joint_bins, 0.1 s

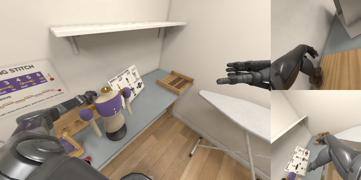R joints 78 53 -34 138 -117 81 -58, 393 -106 563, 36 84 -41, 92 -38 3, 96, tips 15 -12 123, 21 106 124, 4 106 125, -13 107 122, -28 104 102. L joints 22 65 -41 53 34 -3 32, 484 692 52, 31 30 -90, -91 -17 -38, 40, tips 15 -20 124, 24 -74 125, 6 -74 125, -10 -40 66, -22 -39 60. Torso joints 388. Base. Camera 69 38 691, 70 33 -63, 42 -91 0

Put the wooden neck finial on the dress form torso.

128 128 128 128 128 128 128 255 128 128 128 128 128 128 128 128 128 128 128 128 128 128 128 114 137 141 142 127 123 133 111 128 128 128 128 128 128 128 128 128 128 128 128 128 128 128 128 128 128 128
